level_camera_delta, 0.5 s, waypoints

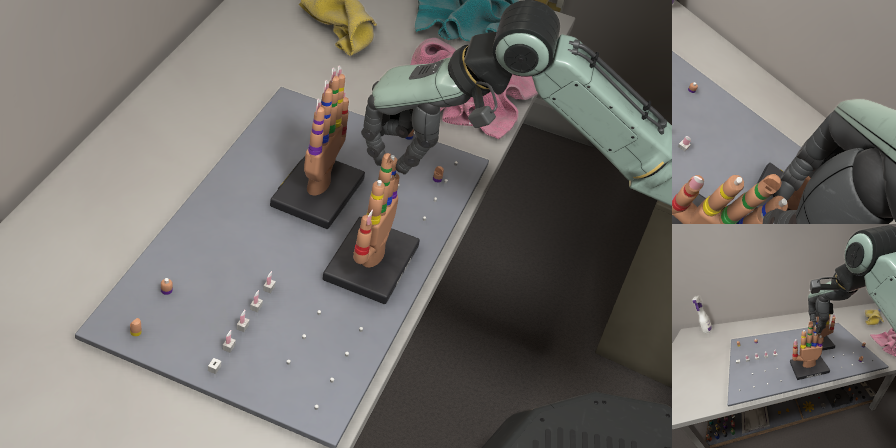R 176 952 1136, -2 100 1, -92 -2 40, 1, tips 19 43 148, 21 72 150, 8 54 76, -13 51 67. Base. Camera 1154, 7 69 72, 99 -10 0

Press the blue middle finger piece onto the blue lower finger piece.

R500515500500500501499t502514496i502487496m500499501r500500500 B500500500
